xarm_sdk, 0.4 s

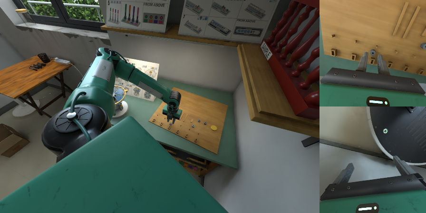R -81 -305 435, 0 1 -100, 64 77 1, 110. L 463 316 830, 0 0 -100, 36 -93 0, 26. Base. Head 46 49. Camera 106 57 1473, 46 47 -75, 72 -70 0
right.set_servo_cartesian([-80.9, -305.0, 435.1, 179.5, -0.4, 140.5])
right.set_gripper_position(850)
left.set_servo_cartesian([463.1, 316.3, 829.7, -180.0, -0.1, 21.0])
left.set_gripper_position(199)
base.move(0.0, 0.0, 0.0)
head.move(45.9, 48.6)

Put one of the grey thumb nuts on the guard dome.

right.set_servo_cartesian([-81.0, -304.9, 435.2, 179.5, -0.4, 140.5])
left.set_servo_cartesian([463.3, 316.2, 810.5, -180.0, 0.1, 12.4])
base.move(0.1, -0.1, 0.0)
head.move(45.8, 48.6)
